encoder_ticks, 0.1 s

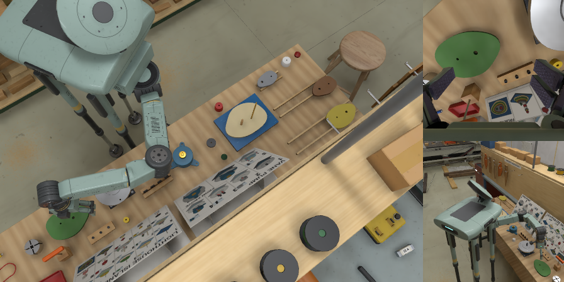R joints 47 103 76 89 83 102 102, 211 -559 104, 5 -11 -99, 86 51 -1, 120. Torso joints 607. Base. Camera 728 -486 1412, -12 29 -95, 91 42 1
2582,3221,2916,3057,2996,3203,3209,120,607,0,0,2048

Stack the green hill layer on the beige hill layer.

2612,3201,2925,3022,3007,3193,3444,120,607,0,0,2048
